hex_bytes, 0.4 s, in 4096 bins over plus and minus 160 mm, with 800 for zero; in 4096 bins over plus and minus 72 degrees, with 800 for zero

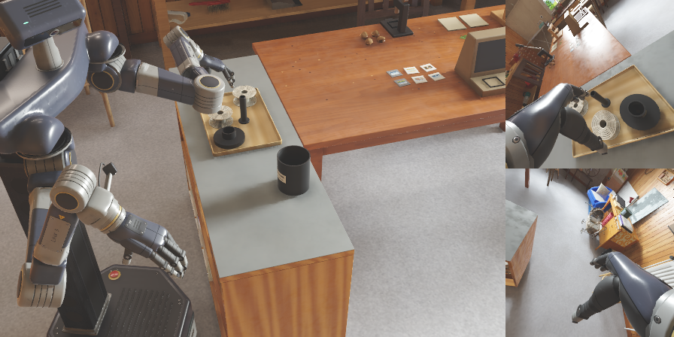R -240 887 770, 0 100 0, 99 0 -13, 96, tips 15 -12 123, 21 106 124, 4 106 125, -13 107 122, -28 104 102. L -176 1077 1728, 0 100 0, -93 0 -37, 96, tips 15 12 123, 21 -106 124, 4 -106 125, -13 -107 122, -28 -104 102. Base. Camera 1251, -3 64 77, 100 4 0

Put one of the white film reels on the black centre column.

8047FE7FE8008008000008008008008008008008008008008008008008008008005EB782B4C7FB8097CC000800800800800800800800800800800800800800800800800800800
